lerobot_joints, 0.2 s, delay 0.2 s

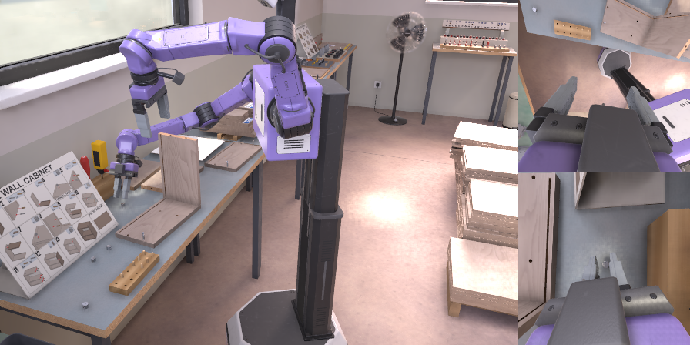R joints 51 22 126 58 52 76 108, 638 -114 850, 17 47 -87, 94 -34 0, 23. L joints 168 29 14 94 12 -102 17, 458 276 1261, -10 -19 -98, -45 -87 21, 94. Torso joints 829. Base. Camera 371 1486 1663, -15 -90 -42, -99 16 1
{"right_j1.pos": 50.6, "right_j2.pos": 22.3, "right_j3.pos": 125.8, "right_j4.pos": 57.5, "right_j5.pos": 52.3, "right_j6.pos": 75.6, "right_j7.pos": 107.6, "right_grip.pos": 25, "left_j1.pos": 168.1, "left_j2.pos": 29.2, "left_j3.pos": 13.6, "left_j4.pos": 94.2, "left_j5.pos": 12.2, "left_j6.pos": -101.9, "left_j7.pos": 16.8, "left_grip.pos": 100, "t1.pos": 829.3, "forward.pos": 0.0, "left.pos": 0.0, "turn_left.pos": 0.0}

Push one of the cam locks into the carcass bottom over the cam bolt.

{"right_j1.pos": 50.0, "right_j2.pos": 19.7, "right_j3.pos": 125.7, "right_j4.pos": 51.7, "right_j5.pos": 54.0, "right_j6.pos": 73.3, "right_j7.pos": 103.1, "right_grip.pos": 25, "left_j1.pos": 168.1, "left_j2.pos": 29.2, "left_j3.pos": 13.6, "left_j4.pos": 94.2, "left_j5.pos": 12.3, "left_j6.pos": -101.9, "left_j7.pos": 16.8, "left_grip.pos": 100, "t1.pos": 829.3, "forward.pos": 0.1, "left.pos": 0.0, "turn_left.pos": 0.0}
